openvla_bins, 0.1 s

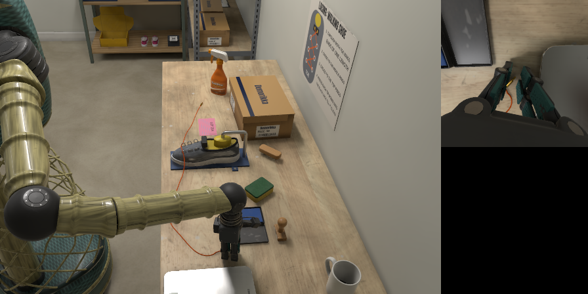R 31 321 1201, 1 79 62, -20 60 -77, 20. Base. Camera 1032, 4 -77 -63

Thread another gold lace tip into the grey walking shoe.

128 127 128 129 128 128 46 128 128 128
